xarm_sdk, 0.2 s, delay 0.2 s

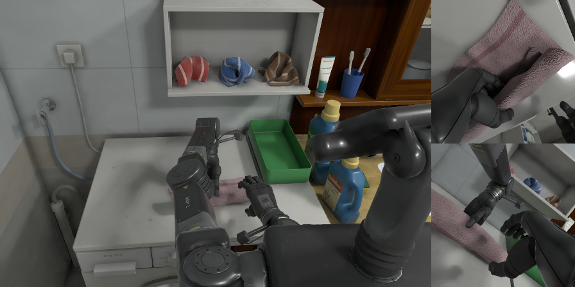R 453 95 79, 68 18 -71, 69 18 70, 62, tips 15 8 124, 21 85 125, 4 85 125, -13 86 121, -26 85 110. L 505 181 41, -91 -6 -42, -41 -3 91, 27, tips 16 -26 125, 21 -69 125, 4 -67 125, -12 -65 122, -28 -65 110. Base. Camera -252 249 786, 81 -7 -58, -6 -100 3
right.set_servo_cartesian([452.8, 94.7, 79.2, 135.5, 0.1, 104.8])
right.set_gripper_position(549)
right.move_thumb(15.1, 8.2, 124.2)
right.move_index(21.2, 85.3, 125.2)
right.move_middle(3.7, 85.2, 125.1)
right.move_ring(-12.8, 86.2, 121.4)
right.move_little(-26.4, 85.1, 110.3)
left.set_servo_cartesian([505.3, 180.5, 41.4, 114.6, 0.0, -86.3])
left.set_gripper_position(236)
left.move_thumb(15.6, -26.3, 124.8)
left.move_index(20.9, -68.8, 125.3)
left.move_middle(4.2, -67.0, 125.0)
left.move_ring(-12.4, -64.5, 122.2)
left.move_little(-27.8, -65.1, 109.6)
base.move(0.0, 0.0, 0.0)

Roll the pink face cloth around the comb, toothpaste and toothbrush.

right.set_servo_cartesian([472.1, 136.3, 57.0, 129.9, -0.2, 98.1])
right.set_gripper_position(546)
right.move_thumb(15.2, 8.5, 124.2)
right.move_index(21.1, 85.2, 125.2)
right.move_middle(3.8, 84.8, 125.2)
right.move_ring(-12.7, 85.3, 121.6)
right.move_little(-27.8, 89.5, 109.0)
left.set_servo_cartesian([504.1, 181.5, 39.6, 114.2, 0.0, -86.1])
left.set_gripper_position(204)
left.move_thumb(15.2, -30.2, 123.8)
left.move_index(20.9, -66.9, 125.4)
left.move_middle(4.1, -68.2, 125.1)
left.move_ring(-12.6, -63.3, 121.4)
left.move_little(-27.7, -64.8, 109.5)
